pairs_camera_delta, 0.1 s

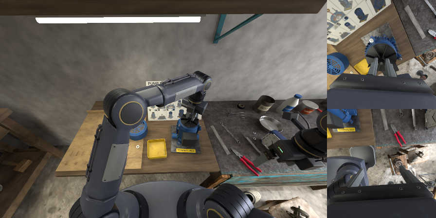R 373 182 384, 0 69 73, 100 -2 2, 104. L 147 44 618, 0 69 73, 82 42 -39, 21. Base. Camera 1575, 0 -69 -73

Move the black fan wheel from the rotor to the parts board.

R: position x=+0 y=+0 z=+0 | L: position x=+0 y=-18 z=-20 rotation rx=+0.0 ry=+0.1 rz=-0.1 grip=-21 | base forward=+0 left=+0 turn_left=+0.0
